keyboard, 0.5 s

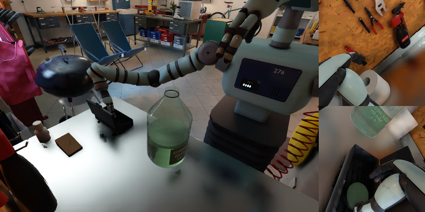R -222 491 648, 1 100 0, 47 0 -88, 57, tips 13 6 105, 18 74 106, 3 76 105. L 144 84 308, -12 99 11, 63 -1 77, 81, tips 13 31 89, 18 -110 90, 3 -111 91. Camera 544, 2 56 82, 100 -4 0

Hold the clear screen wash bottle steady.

R> a1 f29 w1 z2 thumb 0 -2 -1 index 0 -1 -1 middle 0 -2 0 L> a31 f13 w43 i7 e1 j8
